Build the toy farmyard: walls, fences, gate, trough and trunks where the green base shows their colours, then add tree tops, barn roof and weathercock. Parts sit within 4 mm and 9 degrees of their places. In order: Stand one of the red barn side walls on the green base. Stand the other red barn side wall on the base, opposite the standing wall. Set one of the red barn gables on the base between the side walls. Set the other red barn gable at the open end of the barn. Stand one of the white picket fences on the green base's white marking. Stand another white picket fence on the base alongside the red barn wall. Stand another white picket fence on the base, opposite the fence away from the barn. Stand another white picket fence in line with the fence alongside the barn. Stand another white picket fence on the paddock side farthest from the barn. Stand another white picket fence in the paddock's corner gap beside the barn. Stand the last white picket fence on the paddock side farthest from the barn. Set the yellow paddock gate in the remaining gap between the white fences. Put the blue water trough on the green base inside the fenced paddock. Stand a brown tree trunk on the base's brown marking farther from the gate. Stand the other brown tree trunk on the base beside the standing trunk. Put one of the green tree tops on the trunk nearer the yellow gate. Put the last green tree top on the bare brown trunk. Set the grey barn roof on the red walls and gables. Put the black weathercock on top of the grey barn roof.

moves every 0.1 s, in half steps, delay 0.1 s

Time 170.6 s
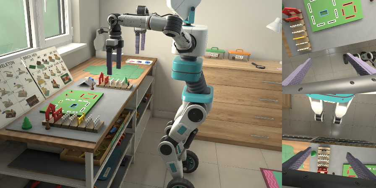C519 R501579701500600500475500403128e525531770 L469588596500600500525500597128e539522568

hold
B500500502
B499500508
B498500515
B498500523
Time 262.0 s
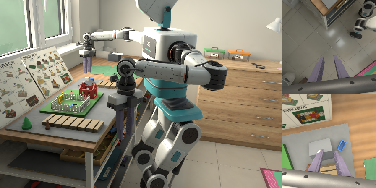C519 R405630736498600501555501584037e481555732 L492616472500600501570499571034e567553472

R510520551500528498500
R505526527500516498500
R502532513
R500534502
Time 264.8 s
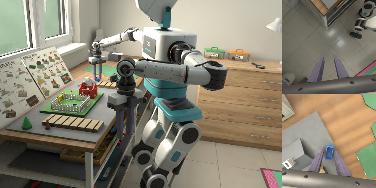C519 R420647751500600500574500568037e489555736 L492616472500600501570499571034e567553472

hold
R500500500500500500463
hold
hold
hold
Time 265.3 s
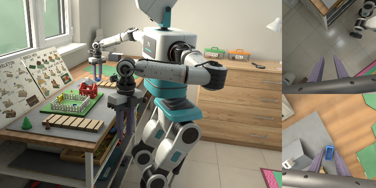C519 R420648751500600500574500568034e489555736 L492616472500600501570499571034e567553472

hold
hold
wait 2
R500482500
R500460500
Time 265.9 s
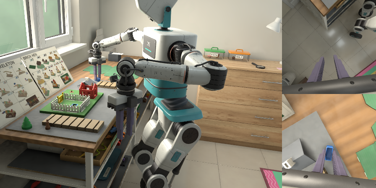C519 R420647751500600500574500568023e489555736 L492616472500600501570499571034e567553472

R500446500
R500442498
R499442485500494500500
R496442469500486500500
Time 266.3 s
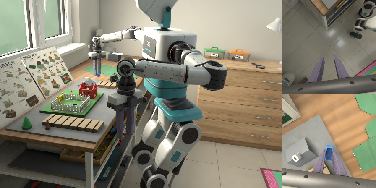C519 R420636750500600500573500568023e492553737 L492616472500600500570499571034e567553472

R493448442500474500500
R491456419500462500500
R491464400498454498500
R491470390498448498500
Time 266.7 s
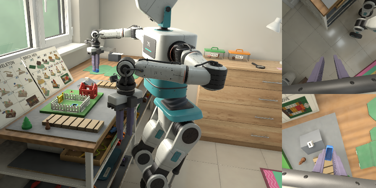C519 R419625736500600501556500583023e494552738 L492616472500600500570499571034e567553472

R490476386498446500500
R490480386498448500500
R490482386498448500500
R489484388498446500500
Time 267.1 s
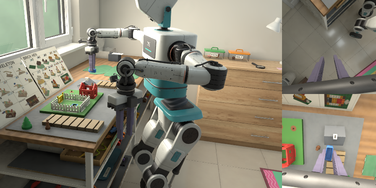C519 R417620711500600500519500598023e489553736 L492616472500600500570499571034e567553472

R489484388500446500500
R488484386500448500500e439506468
R488486386498448500500e436500461
R489486388498448500500
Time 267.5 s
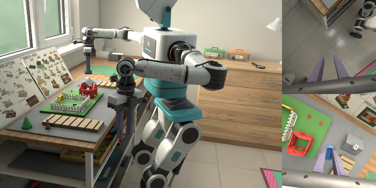C519 R414616686500600501479499598023e478555730 L492616472500600500570499571034e567553472

R489490388500448500500
R490490386500448500500
R490494386498448500500
R487496387498446500500
